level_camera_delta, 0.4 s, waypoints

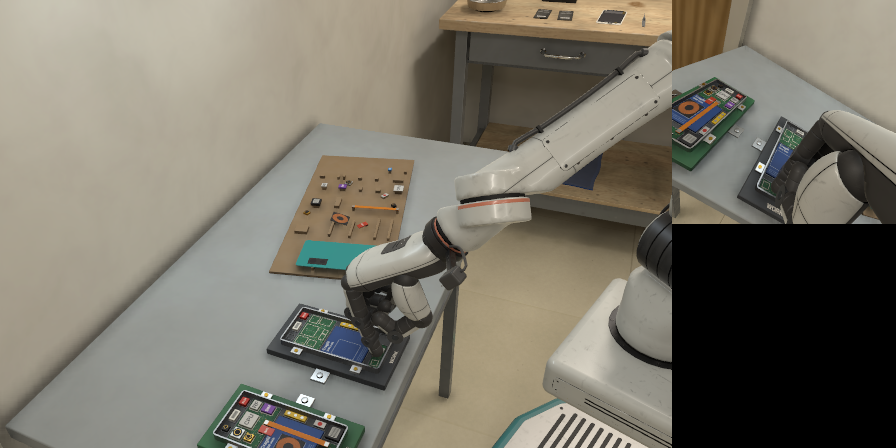R 25 669 644, -6 99 -12, -91 0 41, 0, tips 30 62 114, 25 67 176, 9 62 106, -14 57 94, -31 55 85. Base. Camera 706, -3 57 82, 100 5 0

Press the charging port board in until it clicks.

R502518500500500500500t500500500i499506502m500500500r500500500l500500501 B500500500
